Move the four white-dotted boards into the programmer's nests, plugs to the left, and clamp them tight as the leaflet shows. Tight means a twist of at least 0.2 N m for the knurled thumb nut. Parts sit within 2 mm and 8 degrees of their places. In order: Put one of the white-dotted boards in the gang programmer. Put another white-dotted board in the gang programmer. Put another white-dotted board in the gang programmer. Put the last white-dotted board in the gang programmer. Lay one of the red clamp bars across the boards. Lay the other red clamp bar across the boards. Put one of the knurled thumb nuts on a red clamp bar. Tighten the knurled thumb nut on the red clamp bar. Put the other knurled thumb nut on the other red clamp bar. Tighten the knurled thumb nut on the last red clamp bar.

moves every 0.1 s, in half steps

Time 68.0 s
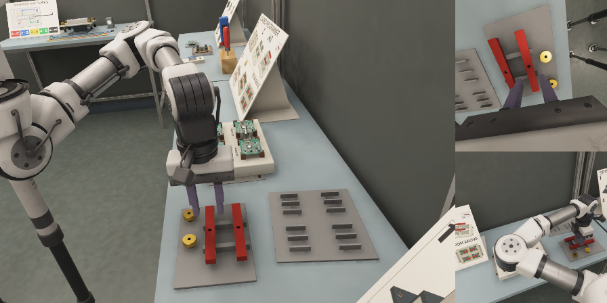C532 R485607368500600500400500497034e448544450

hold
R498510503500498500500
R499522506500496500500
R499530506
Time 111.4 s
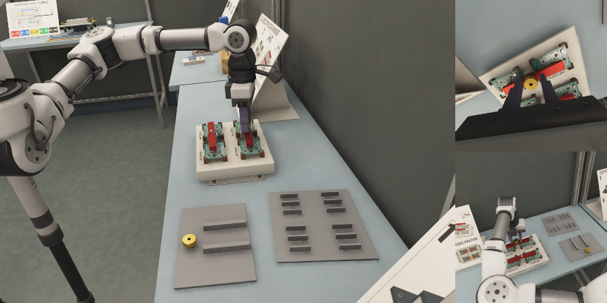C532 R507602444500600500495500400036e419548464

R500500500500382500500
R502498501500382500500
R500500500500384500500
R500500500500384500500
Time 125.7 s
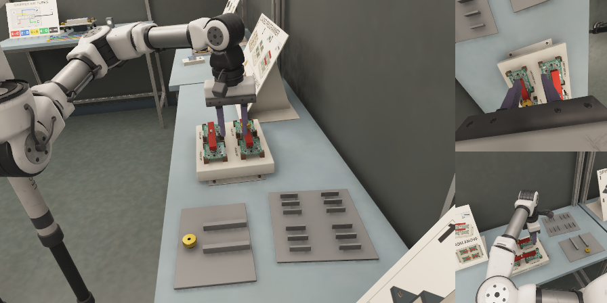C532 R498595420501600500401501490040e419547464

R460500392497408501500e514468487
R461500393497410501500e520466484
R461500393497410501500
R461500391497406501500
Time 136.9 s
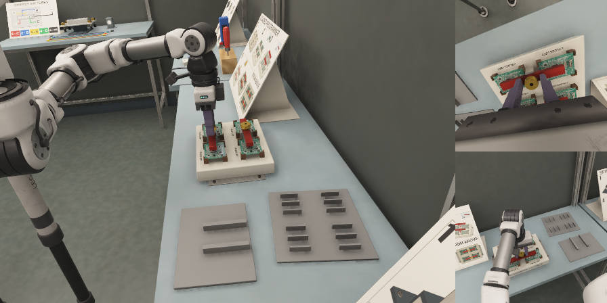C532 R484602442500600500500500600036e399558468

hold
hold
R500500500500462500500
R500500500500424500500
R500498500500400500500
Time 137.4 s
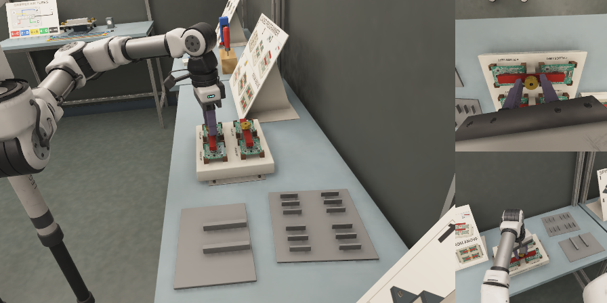C532 R484602442500600500463500593036e398556468

R500500500497388501500
R500500500498384499500
R500500500500382500500
R500500500500382500500e496462491
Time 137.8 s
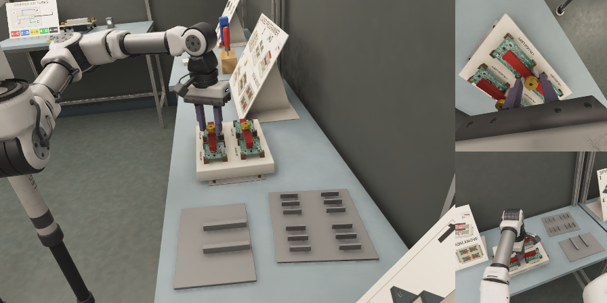C532 R484602441499600500405499530036e398550466

R500500500498382499500
R500498500498382499500
R500500500498382499500
R500500500498382499500
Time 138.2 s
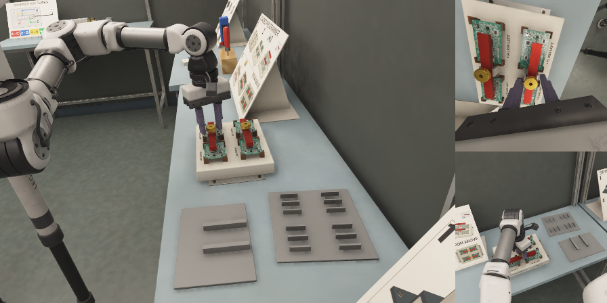C532 R484602442500600499417500444036e397542464

R500500500500382500500e497490498
R500498500500382500500
R503500499498384499500e500500500
R500500500499382497500e499506502
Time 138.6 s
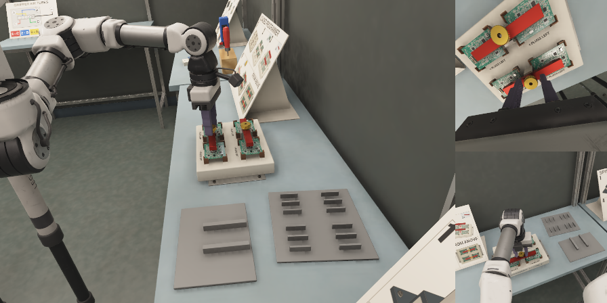C532 R484602441500600499491499400036e396540464

R500500500500382500500e500500500
R500500500500382500500e502502501
R500500500500382500500
R500500500498382499500e499504502
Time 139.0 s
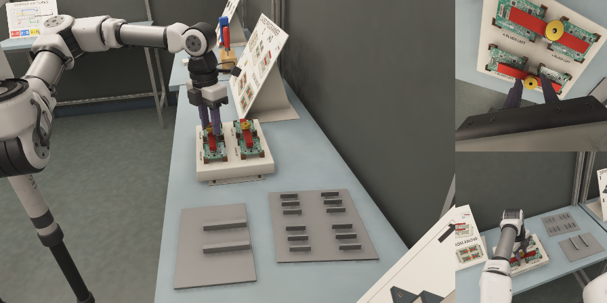C532 R484602442500600500572500431036e396539463

R500500500498382499500e499504502
R500500500500382500500e501508503
R500500500500382500500e500500500
R500500500498382499500e500500500
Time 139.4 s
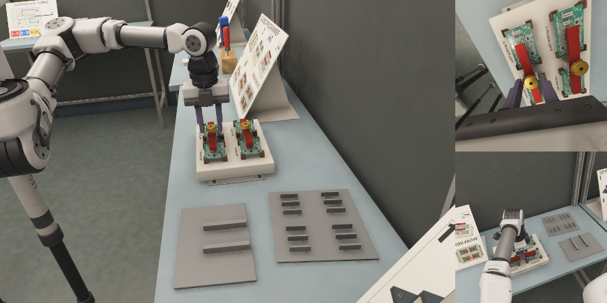C532 R484602442500600500599500513036e396540464

R500500500500384500500e501506503
R500500500500398500500
R500500500500418500479
R500500500500452500500
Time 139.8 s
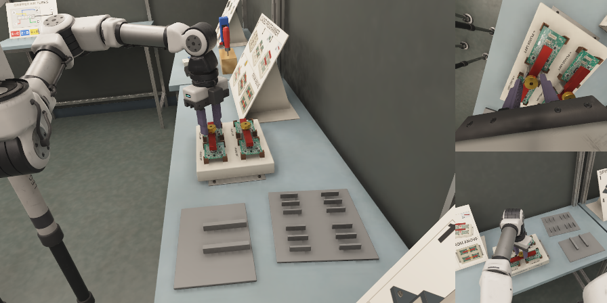C532 R484602442500600501568500574035e397538463

R500500500500482500500
hold
hold
hold
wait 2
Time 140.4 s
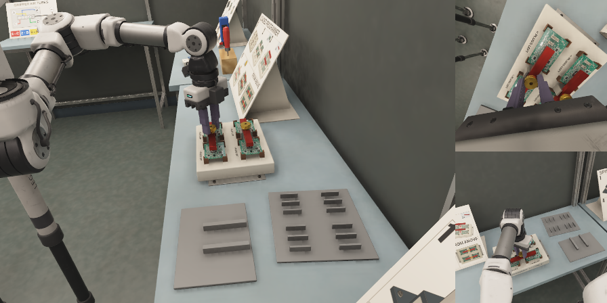C532 R484602442500600501565500576025e397537463

R500500500500538500500
R498500499500578500500
R500500500500600500500
R500500500502610501500e502540513
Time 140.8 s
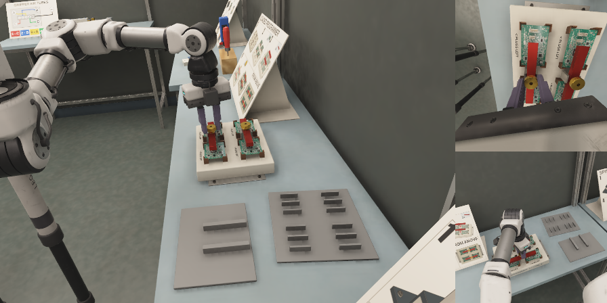C532 R484602442500600500596500527025e396542464

R500500500502616501500
R500500500500618500500
R500500500500618500500
R500500500502618501500
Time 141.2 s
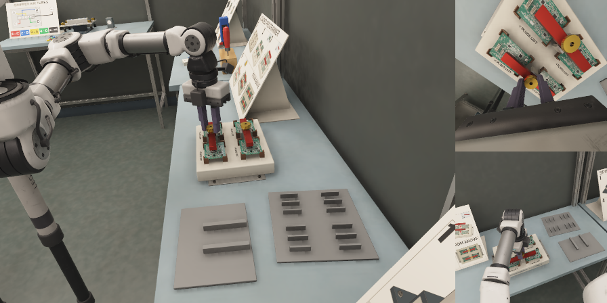C532 R484602442501600500581500442025e397550466

R500500500502618501500
R500500500502618501500
R500500500502618501500e506532506
R500500500502618501500
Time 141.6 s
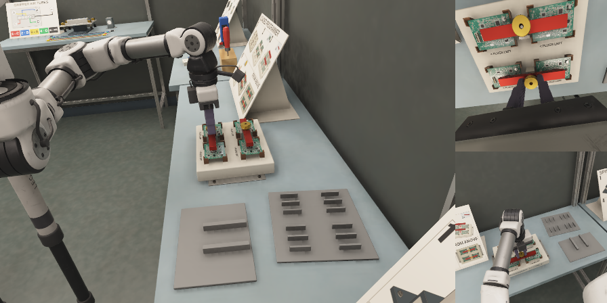C532 R484602442501600500505500400025e398556468

R501500498502618501500e502502501
R501500498502618501500e498488499
R501500498500618500500
R501500498500618500500e502508501
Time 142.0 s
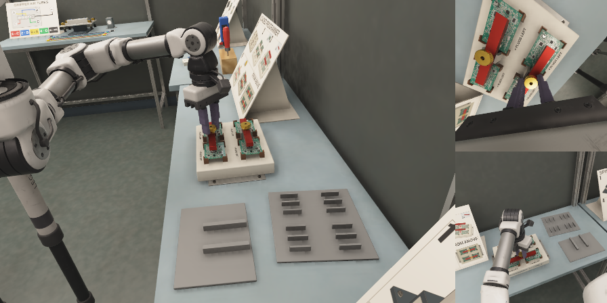C532 R484602442500600500426500433025e399557468

R499500497500618500500e497486498
R499500497500618500500
R499500497502620501500
R499500497502620501500e500496500
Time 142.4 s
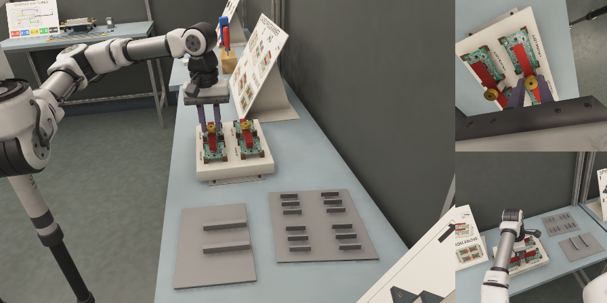C532 R484602442500600500401500517025e399558468

R499500497500618500500e497486498
R498500499500618500500
R498500499501618503500e502504501
R498500499502616501500e501490498
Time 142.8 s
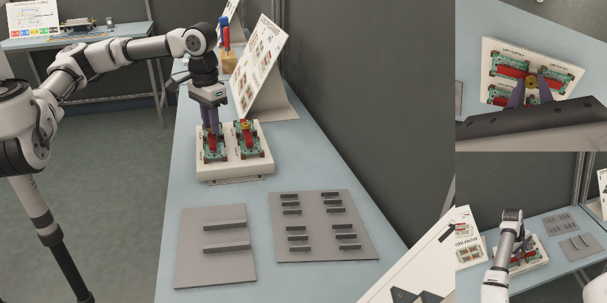C532 R484602442500600500451500587025e399557468

R498500499502604501500
R498500499502584501510
R498500499502548501500
R498500499502516501500
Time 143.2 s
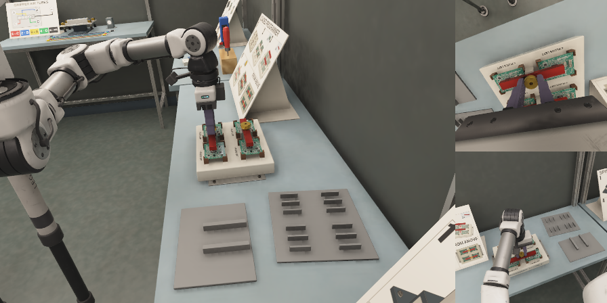C532 R484602442500600500500500600025e399558468

hold
hold
R500500500500500500500
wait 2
R500500500500462500500
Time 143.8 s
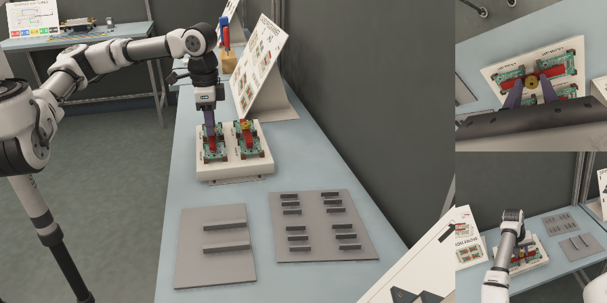C532 R484602441500600500500500600035e399558468

R500500500500422500500
R500500500500400500500
R500500500498388499500e494470494
R500500500498384499500
